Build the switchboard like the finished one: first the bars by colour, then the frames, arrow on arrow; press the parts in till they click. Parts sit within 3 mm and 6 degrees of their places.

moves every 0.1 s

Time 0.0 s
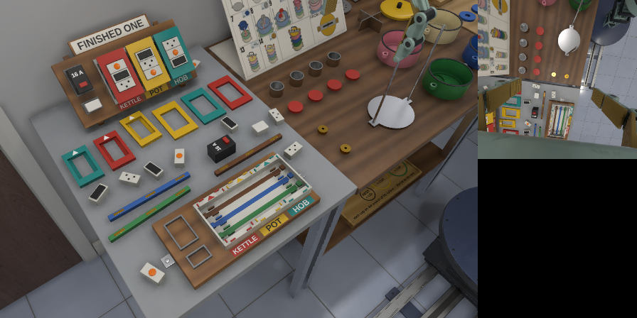C552 R565617417500600500560500420176e657459408

hold
B503500500
B510500500
B520500500
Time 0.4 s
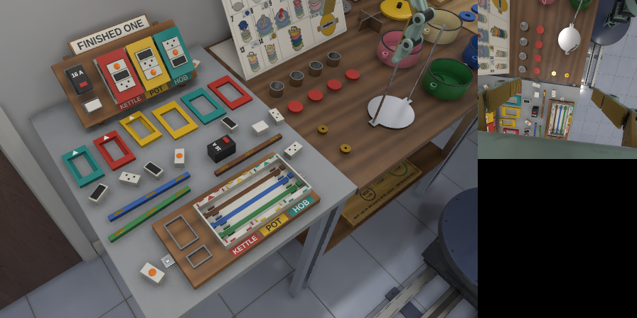C552 R563616416500600500560500420176e656459407

B531500500
B540500500
B548499500
B555499500
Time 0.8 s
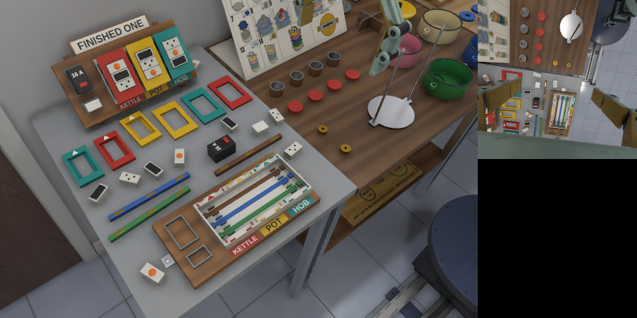C552 R549616406499600500560500420176e644459398

B560500500
B564500500
B566500500
B566500499
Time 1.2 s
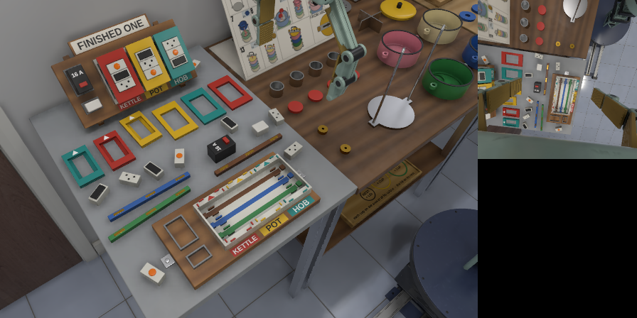C552 R527617389500600500560500420176e623459382

B565499499
B562499500
B558500500
B551500500
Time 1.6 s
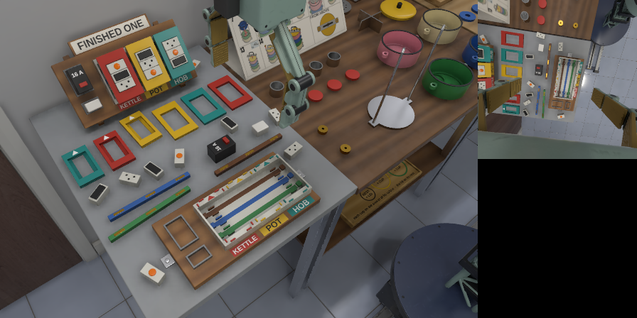C552 R507617374500600500560500420176e601459367

B544500500
B535500500
B526500500
B516500500
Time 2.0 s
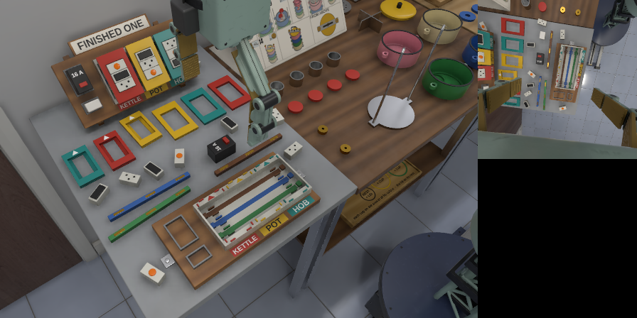C552 R496617366500600500560500420176e589459357

hold
hold
hold
hold
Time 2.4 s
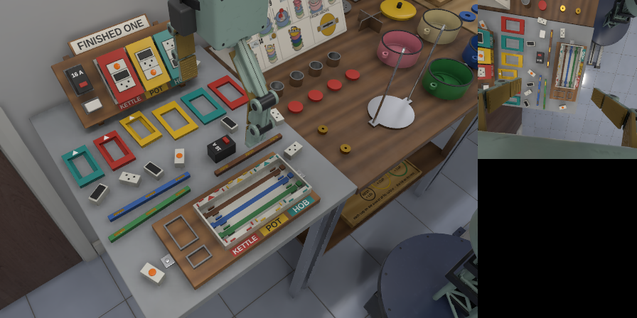C552 R496617365500600500560500420176e588459356

hold
hold
R488509500500500500460
R475519500500500500460
R462531500500500500460
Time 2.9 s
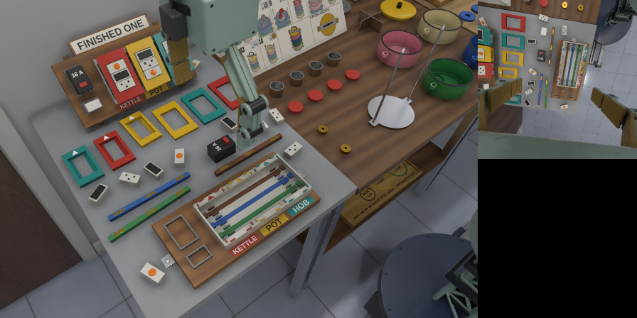C552 R491620366500600500560500420169e583462357

R458536500500501500460
R455541500500501501460
R456545500500500501460
R459547499500500502460
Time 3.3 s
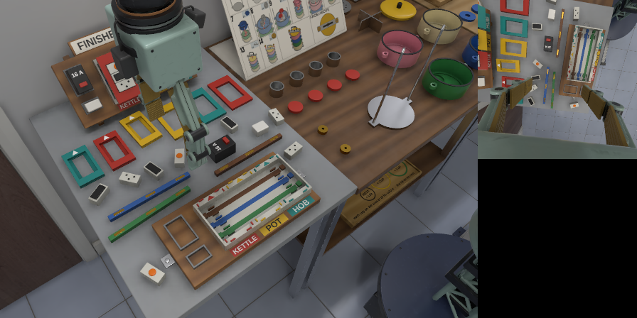C552 R473636366503600500560498420127e563479358

R462550499500501503460
R467553500500501503460
R472554500500500503460
R480552500500500503460
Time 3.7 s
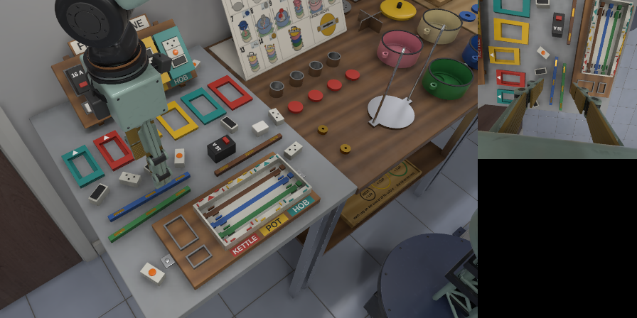C552 R459658366503600499559498419070e547498359

R488546499501500503460
R494533500501500503466
R497521499
R500509500
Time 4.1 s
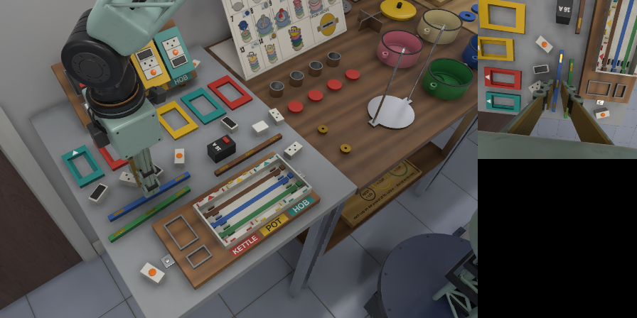C552 R455673366502600500559499419022e540508359

hold
R500500500
hold
R500502500
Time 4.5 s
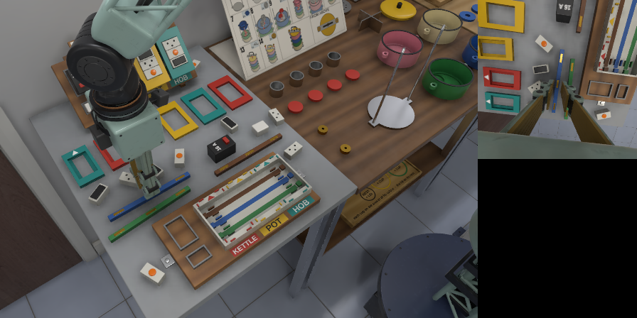C552 R455674366500600500559500419022e540508359

R500507500
R500514500
R500517500
R501513500
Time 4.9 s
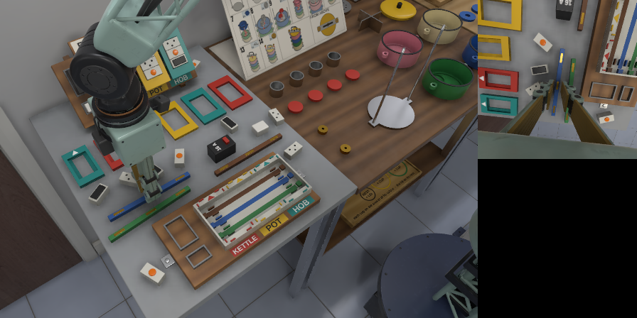C552 R456678366500600500559500419022e539511359

R500507500
hold
hold
R500500500499500501479
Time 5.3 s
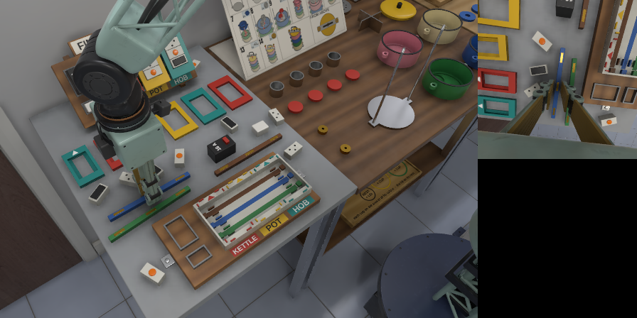C552 R455680366500600500559500419022e538512359

hold
R500500500500500500500
hold
hold
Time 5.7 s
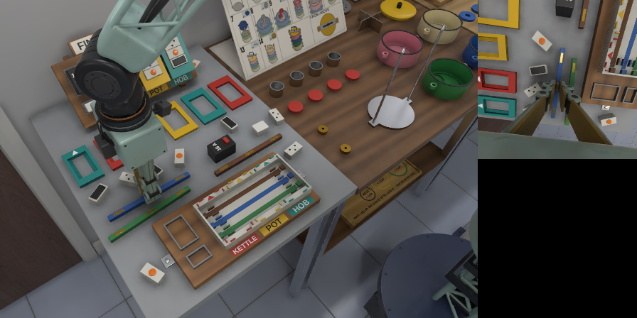C552 R455680366500600500559500419011e538511359

hold
R501498500
R504491499
R510483499
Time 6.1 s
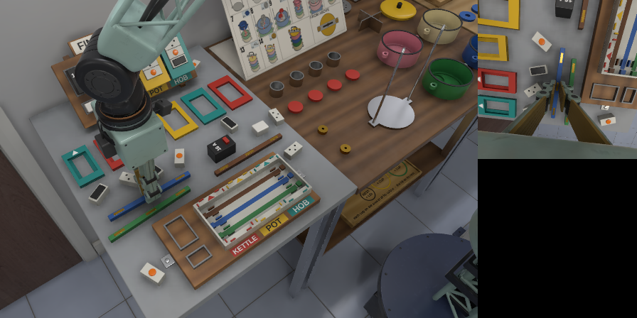C552 R456679366500600500559500419011e539510359

R526477498
R542477497
R553478495
R556482495500499498500
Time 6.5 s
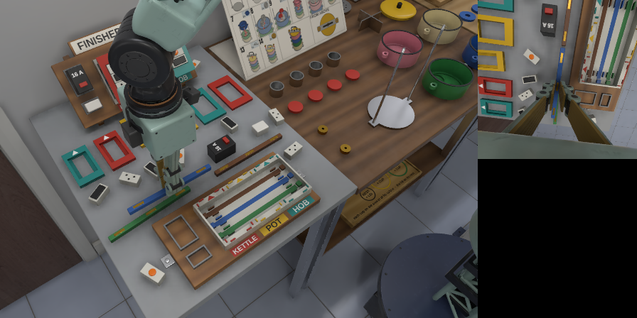C552 R471670364497600500559502419011e549495358

R557487495
R557491495
R558495495
R557499496
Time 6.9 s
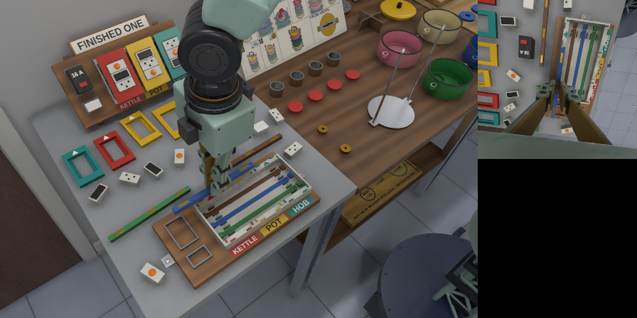C552 R495665362497600500560502420011e561482357

R549507496
R538514497
R523517498
R510515499
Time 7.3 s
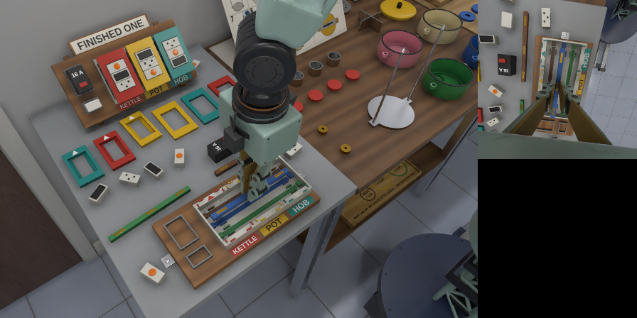C552 R511670360498600500560501420011e563479356

R502509500
hold
hold
R501501500
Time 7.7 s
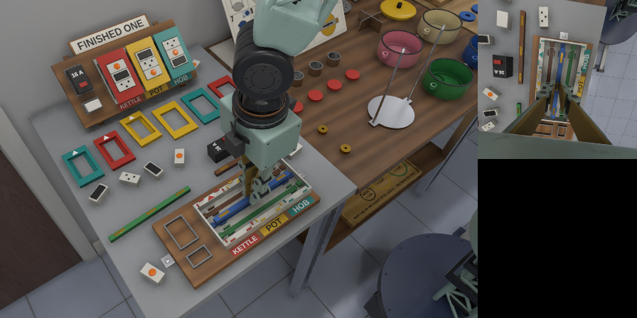C552 R512672360500600500560500420011e562480357

R501502500
R501502500
R500502500
R499502501
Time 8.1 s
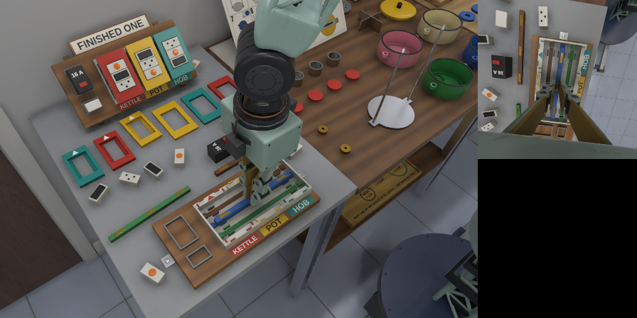C552 R512673360500600500560500420011e561481357

hold
R499501501
R500501501
R500503500
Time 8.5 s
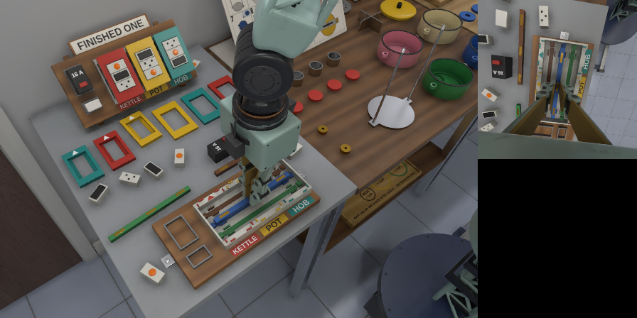C552 R512673361500600500560500420011e561481357

R500505499
R500504499
hold
hold
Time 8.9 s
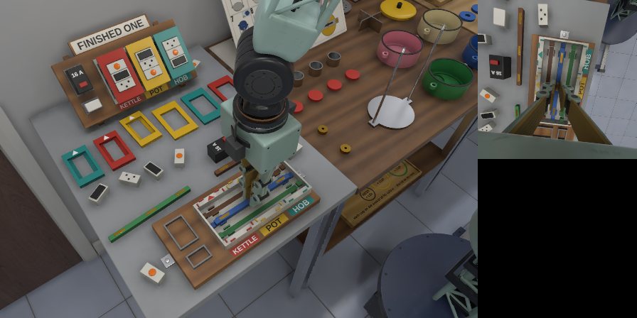C552 R512675361500600500560500420011e560482357

R500500500
R500500500499500500510
R500500500499500500507
hold
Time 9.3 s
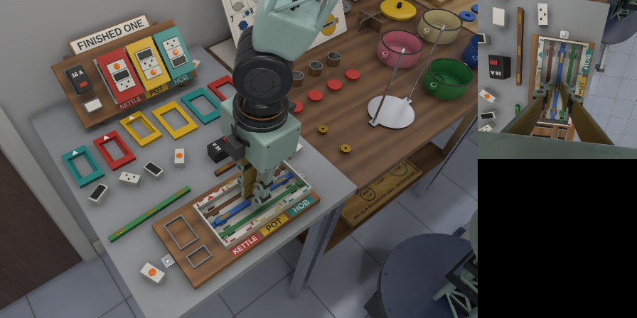C552 R512675361500600499560499420018e560482357

hold
R500498500
R500491500
R500484504
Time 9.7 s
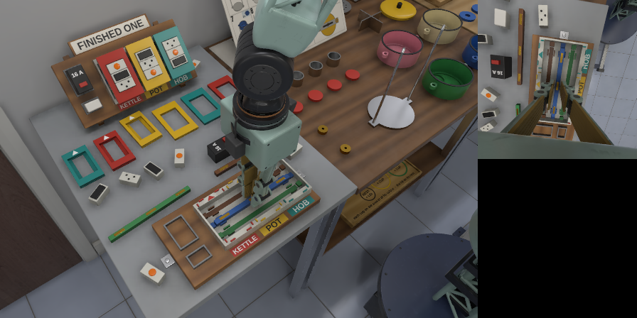C552 R512672361500600499560500420018e561481357

R501479523
R501480544500500500503
R501488559500500500500
R502499563
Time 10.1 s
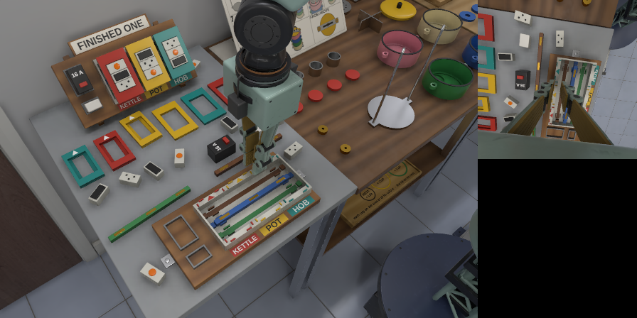C552 R513666379499600499560499420021e567477367

R501509559
R502514550
R501518532
R500516516
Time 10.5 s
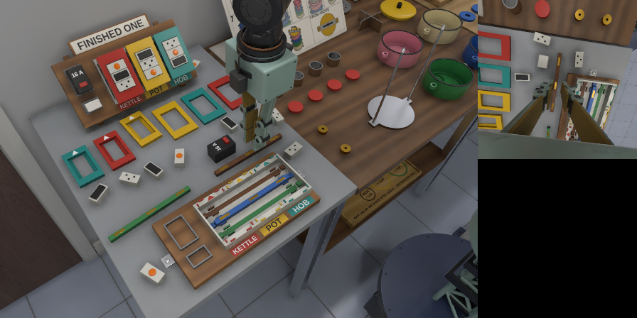C552 R513671397500600498560498420021e566481382

R500510504
hold
hold
hold
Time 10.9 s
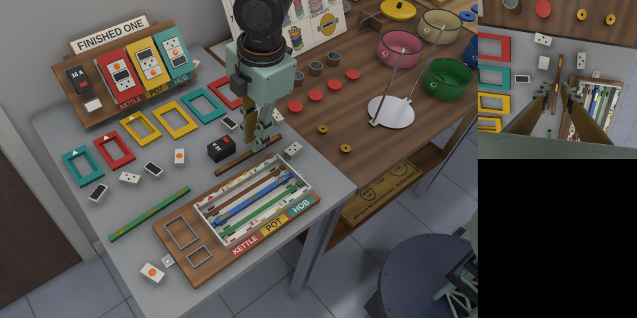C552 R513673398500600499560500420021e564483383

R500508500501500499500
R500515500
R500517500501500500500
R501513500
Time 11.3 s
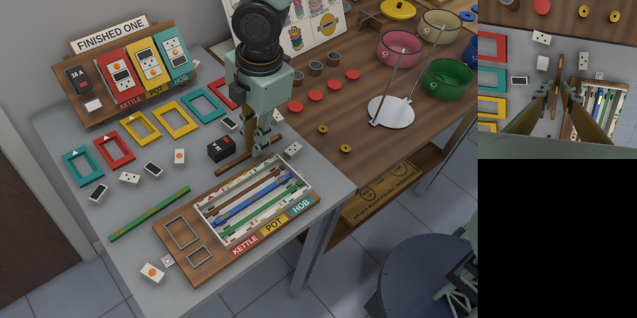C552 R514678398500600500560500420021e561486383

R500507500
R500503500500500500479
hold
hold
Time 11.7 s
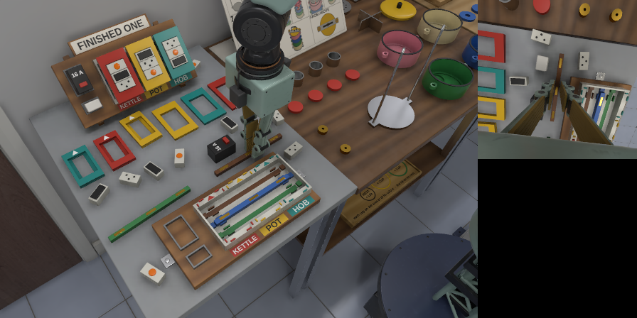C552 R514680397500600500560500420012e560488383

hold
hold
hold
R499498500
R499488498
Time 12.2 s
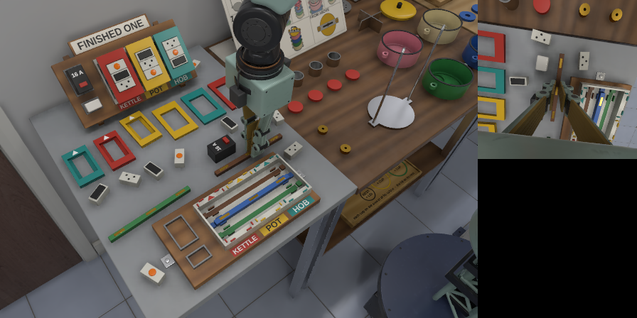C552 R513679397500600500560500420011e560487383

R499477494
R499467478501500501500
R497465461502500501500
R496472446503500501500
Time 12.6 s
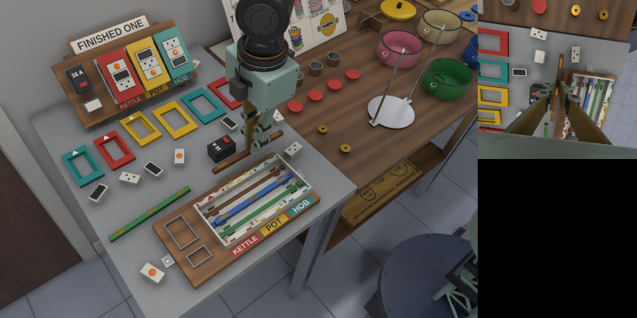C552 R513667389498600502560502420011e567478375

R495485442502500501500
R496504451501500501500
R497515466500500501500
R498519483
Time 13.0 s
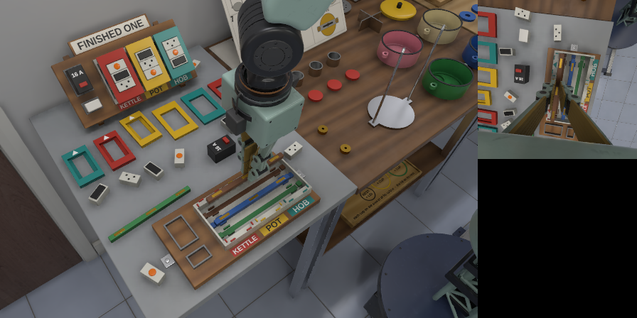C552 R511666369497600507560507420011e566476358

R500514495
R501507501
hold
hold
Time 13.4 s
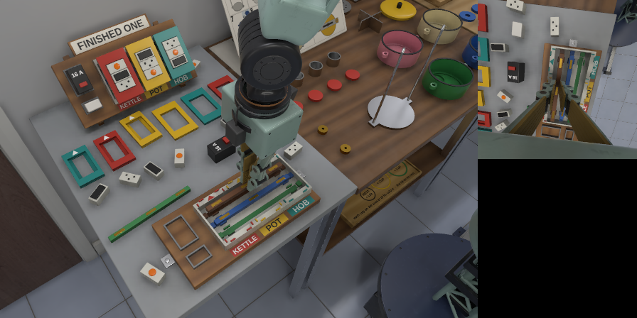C552 R511670368497600505560506420011e564479359

hold
R500503500
R500505500
R500506500
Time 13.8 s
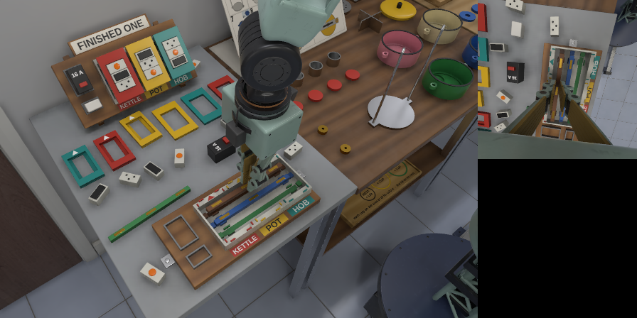C552 R511671368497600505560506420011e563480359

R500505500500499500500
R499503500
R499502501500500500500
hold
